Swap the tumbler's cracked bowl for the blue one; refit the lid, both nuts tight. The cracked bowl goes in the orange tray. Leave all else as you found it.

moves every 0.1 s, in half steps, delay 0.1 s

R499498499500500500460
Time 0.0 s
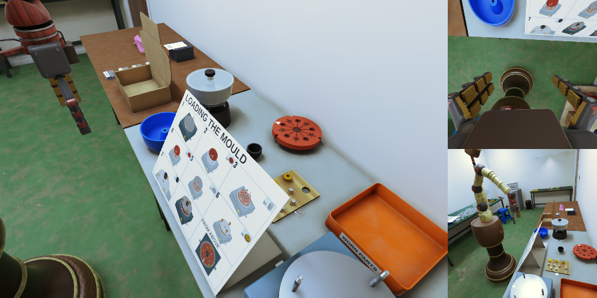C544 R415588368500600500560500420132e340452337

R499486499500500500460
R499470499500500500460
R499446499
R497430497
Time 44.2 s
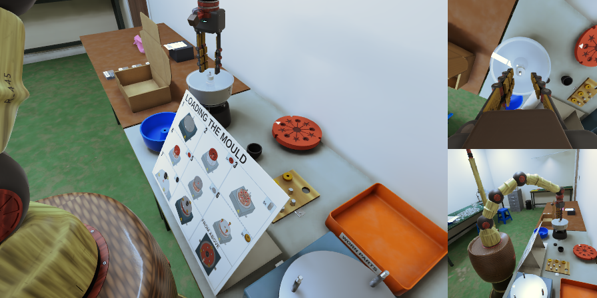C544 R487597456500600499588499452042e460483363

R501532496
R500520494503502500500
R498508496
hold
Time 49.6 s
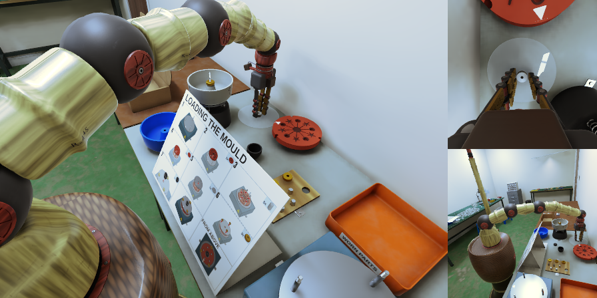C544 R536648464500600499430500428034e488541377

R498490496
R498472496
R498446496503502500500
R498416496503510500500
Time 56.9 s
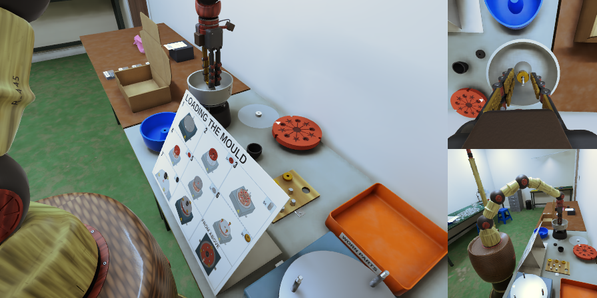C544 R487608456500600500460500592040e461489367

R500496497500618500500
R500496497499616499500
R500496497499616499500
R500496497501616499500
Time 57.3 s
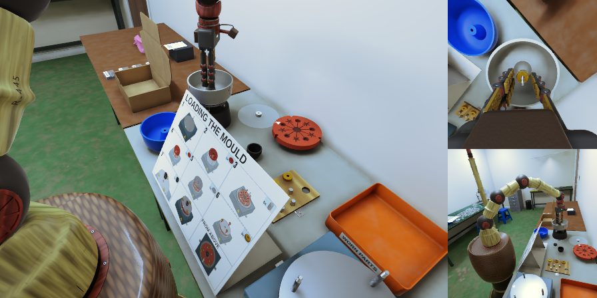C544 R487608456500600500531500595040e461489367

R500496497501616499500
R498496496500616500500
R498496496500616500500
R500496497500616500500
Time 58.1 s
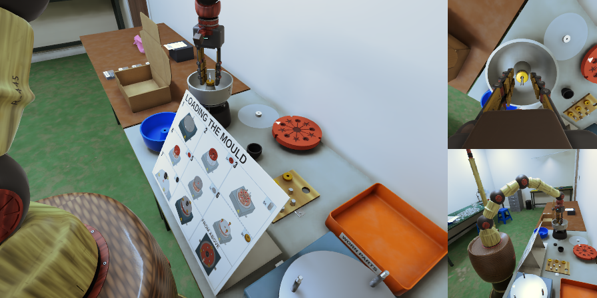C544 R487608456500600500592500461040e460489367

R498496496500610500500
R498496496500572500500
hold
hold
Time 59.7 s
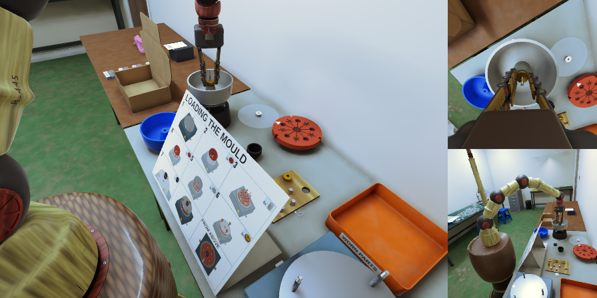C544 R487608457500600500595500532028e460489366

R500494494500382500500
R500494494500382500500
R500494494500384500500
R500494494500384500500
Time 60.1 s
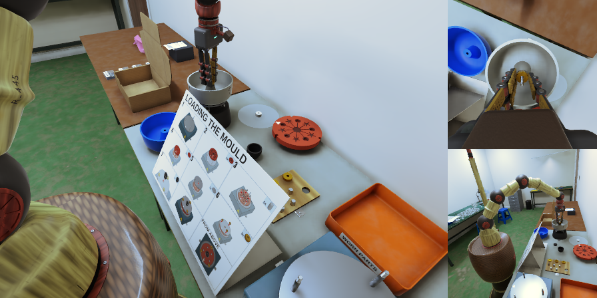C544 R487608457500600500549500587028e460489366

R500496494500382500500
R500496494500382500500
R500496494500382500512
R500496494500382500500
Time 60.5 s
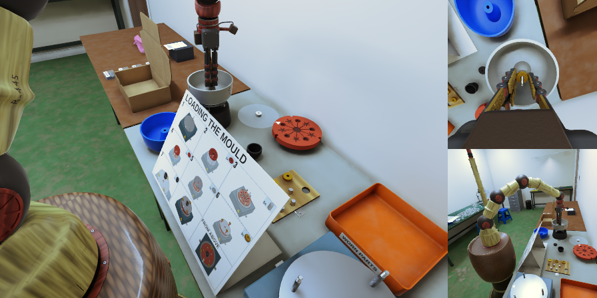C544 R487608457500600500468500595028e460489366

R501496496500390500500
R503496494500432500500
R503496494500486500500
R500496497500546500500
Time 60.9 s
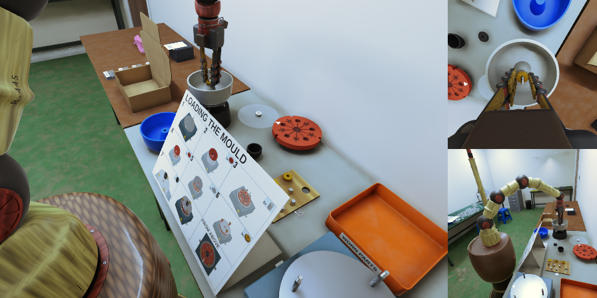C544 R487608457500600500414500551032e460489366

R499496499500590500500
R497496497500612500500
R498496496500618500500
R500496497500618500500
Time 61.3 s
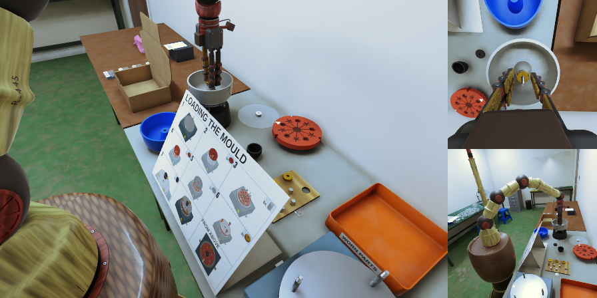C544 R487608456500600500460500592040e460489366

R500496497500616500500
R500496497500616500500
R500494497499616499500
R500494497499616499500
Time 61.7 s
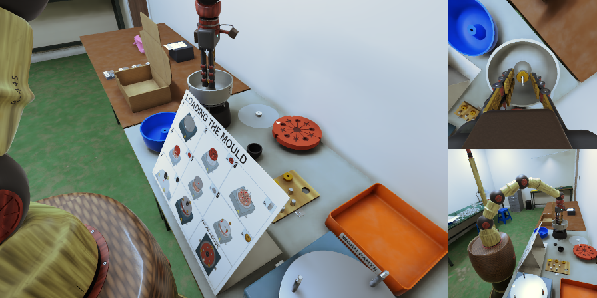C544 R487608456500600500532500595040e461489366

R500496497500618500500
R500498497500618500500
R500496497500616500500
R500496497500616500500
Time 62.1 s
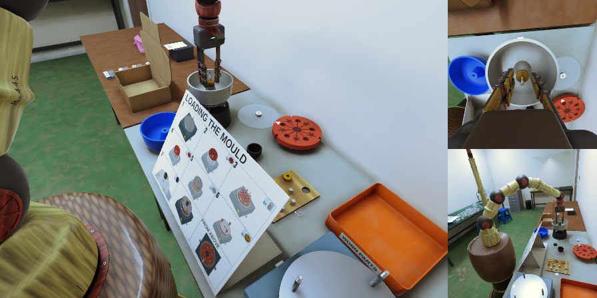C544 R487608456500600500595500530040e460490367

R498496496500616500500
R500496494500616500500
R500494497500618500500
R500496497500618500500
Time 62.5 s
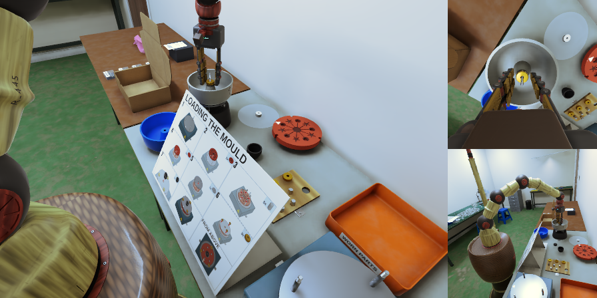C544 R487608456500600500592500460040e460489366

R500496497499616499500
R500496497499616499500
R500496497500616500500
R500496497500616500500
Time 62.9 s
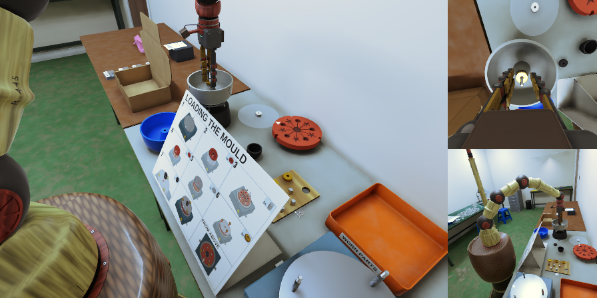C544 R487608456500600499532499405040e460490367

R501496496500616500500
R500494497501618499500
R498496496501618499500
R497496497500616500500
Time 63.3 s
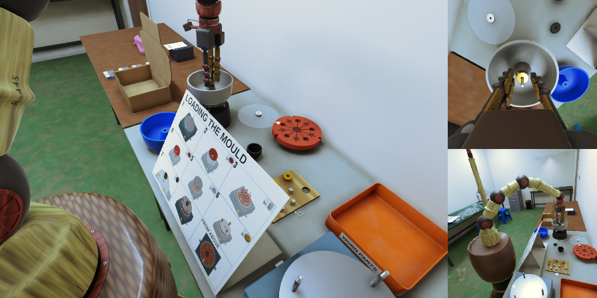C544 R487608456500600500451500413040e461490366

R500496497500616500460
R500496497500616500500
R500496497500610500500
R500496497500570500500
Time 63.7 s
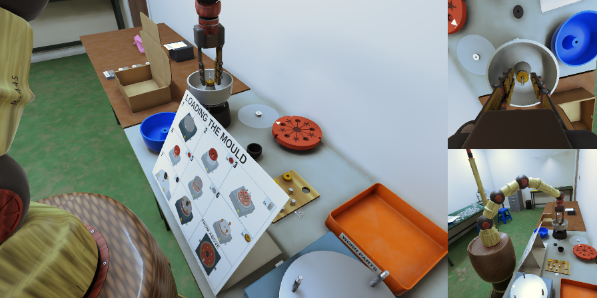C544 R487608456500600500403500477040e460489366

R500496497500528500500
Re503504511
hold
hold
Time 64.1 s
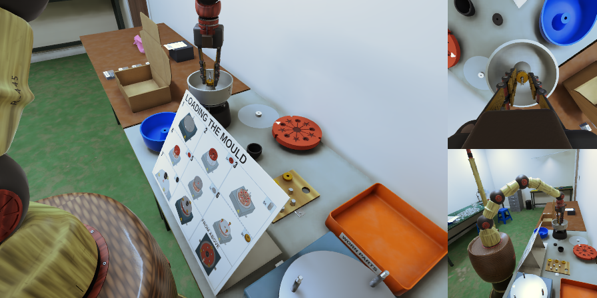C544 R486608456499600500400500509028e461489367

hold
R501494496501454499500
R503494497501406499500
R503494497500382500500
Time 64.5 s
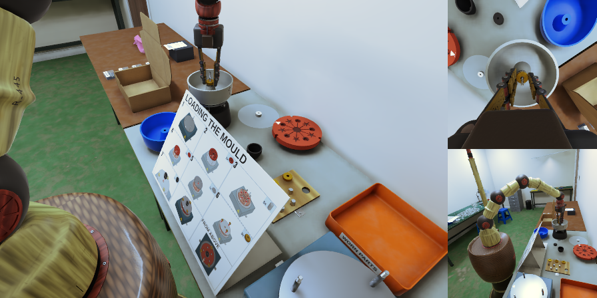C544 R486608456500600500400500499028e461489367

R501494496500382500500
R500494497501382499500
R500494497501382501500
R500494497501382501500
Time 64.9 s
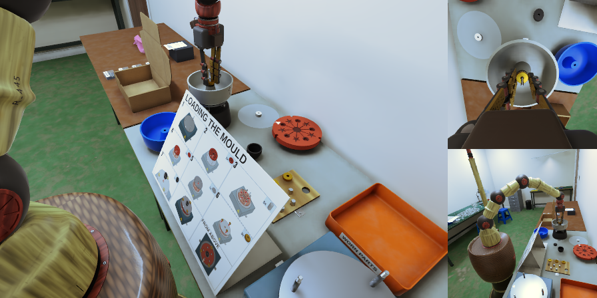C544 R487608456500600500434500425028e460489367

R500494497501382501500
R500494497500382500500
R500494497500382500500
R498494496501382501500
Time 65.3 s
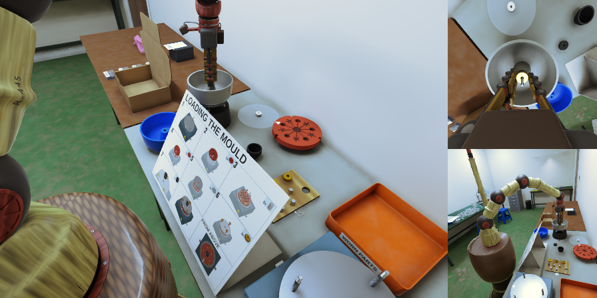C544 R487608457500600500512500401028e461489367

R498494496501382501500
R500494494501382501500
R500494494500384500500
R500494494500384500500
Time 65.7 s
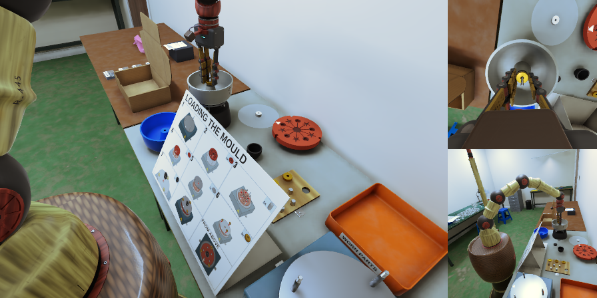C544 R487608457500600500582500442028e460489367

R500494494500382500500
R500494494500382500500
R500494494499382501500
R500494494499382501500
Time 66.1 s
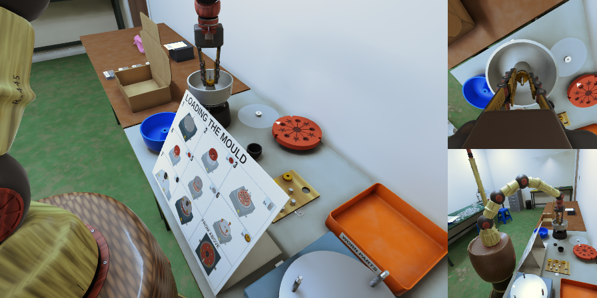C544 R487608457500600500598500522028e460489366

R501494493500382500500
R501494493500384500500
R501494493500384500500
R501494493500382500500
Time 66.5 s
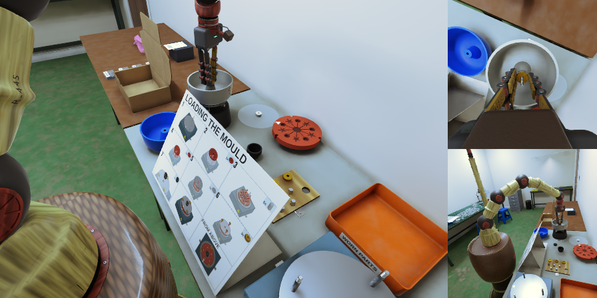C544 R487608457500600500549500587028e460489366

R503494494500382500500
R503496494500382500500
R503496494500382500512
R503496494500382500500
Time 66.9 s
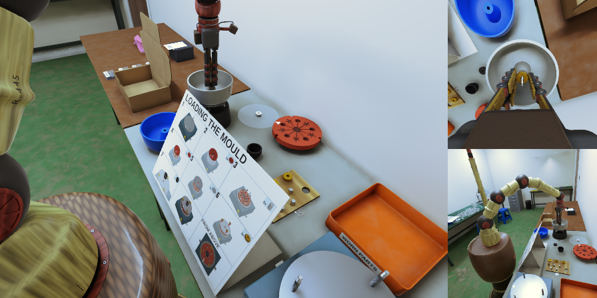C544 R486608457500600500468500595028e460489366

R503496494500390500500
R501496496501432499500
R501496496500486500500
R500496497500546500500
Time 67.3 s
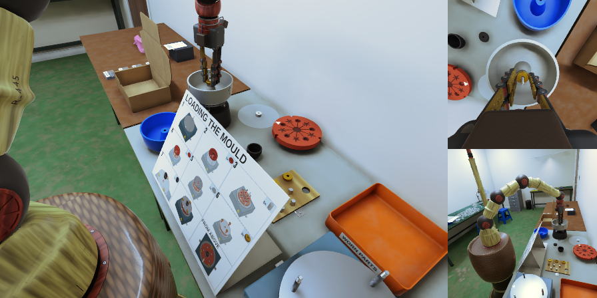C544 R487608456500600500414500551033e460489366

R500496497500590500500
R500496497500614500500
R498496496500618500500
R500496497500616500500
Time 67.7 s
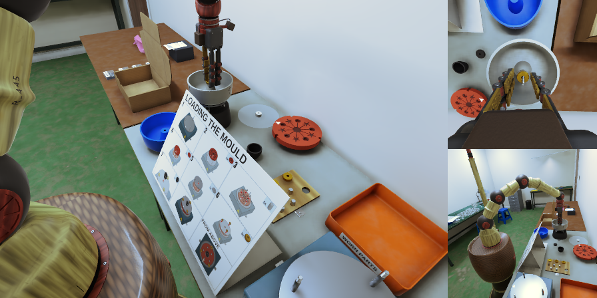C544 R487608456500600500461500592040e461489366

R500496497500616500500
R500496497499618499500
R498496496499618499500
R498496496500616500500
